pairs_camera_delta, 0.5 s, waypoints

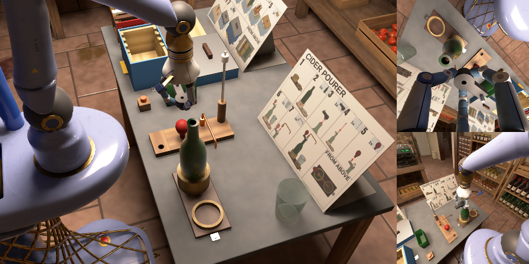R -41 -81 1124, 0 66 75, -50 -65 57, 30, tips 0 -20 146, 21 12 145, -22 12 145. Base. Camera 1107, 0 -67 -75

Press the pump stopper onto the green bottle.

position x=+30 y=+19 z=-34 rotation rx=-0.4 ry=+0.0 rz=+0.1 grip=-15 thumb thumb_x=+0 thumb_y=+25 thumb_z=-14 index index_x=-28 index_y=-17 index_z=-19 middle middle_x=+30 middle_y=-18 middle_z=-20 | base forward=+0 left=+0 turn_left=+0.0
